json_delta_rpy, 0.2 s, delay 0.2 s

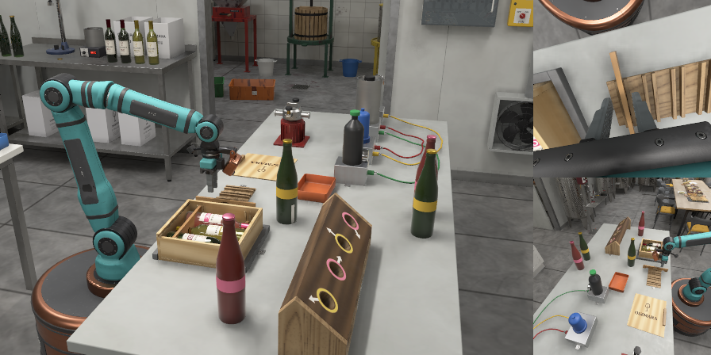R 464 39 88, 0 0 -100, 0 100 0, 30. Base. Camera 1142 -1710 938, -24 88 -40, 97 26 0

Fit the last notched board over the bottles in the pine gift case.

{"arm": {"position": {"x": -0.8, "y": 0.2, "z": -12.8}}}
